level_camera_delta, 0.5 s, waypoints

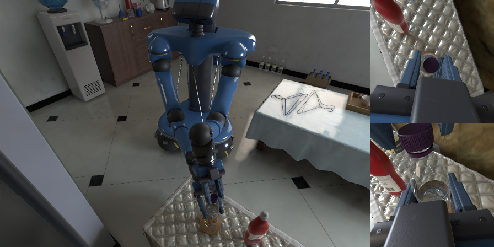R 91 705 331, 27 27 -92, -96 0 -29, 54. L 88 607 340, 21 82 -53, -93 -1 -38, 39. Camera 811, -1 64 77, 100 2 0

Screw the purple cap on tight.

R500500500500499500497 L500500500500472499484
